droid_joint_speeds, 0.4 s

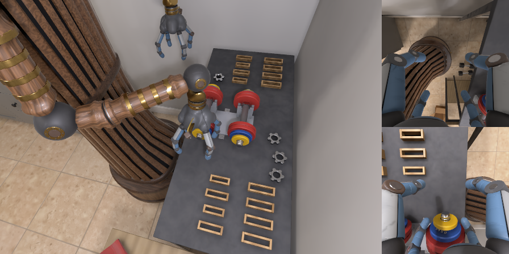R joints -78 -15 46 106 -2 -104 -102, 439 -173 893, 0 -26 -97, -70 69 -18, 136, tips 0 -77 179, 77 0 179, 0 78 179, -78 1 178. L joints -28 -50 24 131 26 -83 -126, 212 308 930, 0 -14 -99, 71 70 -10, 136, tips 0 78 179, 77 0 179, 0 -78 179, -77 0 179. Torso joints 628. Base. Camera 583 -547 1621, -21 50 -84, 96 26 -9

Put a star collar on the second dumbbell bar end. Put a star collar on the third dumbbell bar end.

[0.01, -0.01, 0.00, 0.04, 0.01, -0.03, -0.01, 0.34, 0.000, 0.010, 0.000, -0.016, 0.000, 0.000, 0.000, -0.015, 0.000, 0.015, -0.001, 0.002, -0.02, 0.01, -0.03, 0.00, -0.07, 0.05, -0.01, 0.34, 0.000, -0.013, -0.002, -0.013, 0.000, 0.000, 0.000, 0.014, 0.000, 0.016, 0.000, 0.000, 0.000, 0.000, 0.000, 0.000]
